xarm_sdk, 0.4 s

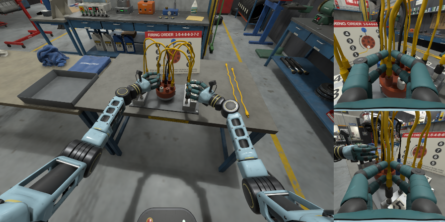R 661 -120 175, 74 67 -3, 67 -74 0, 3, tips 18 -10 130, 19 9 129, -19 12 131, -19 -13 131. L 744 53 174, 74 -67 -2, -67 -74 1, 3, tips 18 10 129, 19 -9 129, -19 -12 130, -19 12 130. Base. Head 0 49. Camera 133 0 589, 66 0 -75, 0 -100 0
right.set_servo_cartesian([660.7, -120.1, 175.5, -172.8, -88.5, 35.1])
right.set_gripper_position(24)
right.move_thumb(18.4, -10.4, 129.5)
right.move_index(18.6, 8.9, 129.3)
right.move_middle(-18.6, 12.0, 130.6)
right.move_ring(-18.6, -13.0, 130.7)
left.set_servo_cartesian([744.0, 53.0, 174.3, 166.1, -88.6, -28.1])
left.set_gripper_position(27)
left.move_thumb(18.4, 10.4, 129.5)
left.move_index(18.6, -9.3, 129.1)
left.move_middle(-18.6, -12.4, 130.4)
left.move_ring(-18.6, 12.5, 130.4)
base.move(0.0, 0.0, 0.0)
head.move(-0.1, 48.7)

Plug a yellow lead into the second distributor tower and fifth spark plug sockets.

right.set_servo_cartesian([660.1, -120.0, 169.8, -172.9, -88.4, 35.2])
right.set_gripper_position(0)
right.move_thumb(18.5, 7.3, 120.6)
right.move_index(18.6, -16.1, 114.3)
right.move_middle(-18.6, -17.9, 113.6)
right.move_ring(-18.6, 17.2, 113.5)
left.set_servo_cartesian([743.4, 53.4, 169.6, 169.0, -88.5, -31.0])
left.set_gripper_position(0)
left.move_thumb(18.4, -8.6, 119.4)
left.move_index(18.6, 18.8, 112.1)
left.move_middle(-18.6, 19.7, 110.4)
left.move_ring(-18.6, -20.7, 110.2)
